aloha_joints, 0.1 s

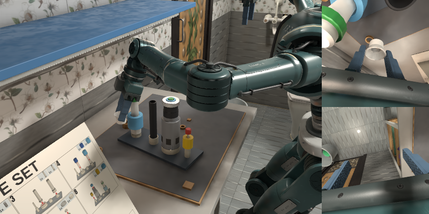R joints 139 70 -101 120 -57 111 -125, 309 -297 1191, 0 0 -100, 0 100 0, 110. L joints 90 59 -90 96 -111 87 -100, 537 368 1001, 27 24 -93, -68 74 -1, 40. Torso joints 413. Base. Camera 67 1016 1427, 40 -79 -46, -89 -45 -1
[1.579, 1.021, -1.563, 1.673, -1.934, 1.515, -1.738, 0.37, 2.420, 1.218, -1.764, 2.090, -0.997, 1.940, -2.188, 1.00, 0.413, 0.000, 0.000, 0.000]

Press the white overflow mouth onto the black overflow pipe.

[1.616, 1.130, -1.533, 1.833, -1.885, 1.544, -1.831, 0.29, 2.420, 1.217, -1.764, 2.090, -0.997, 1.940, -2.188, 1.00, 0.413, 0.000, 0.000, 0.000]
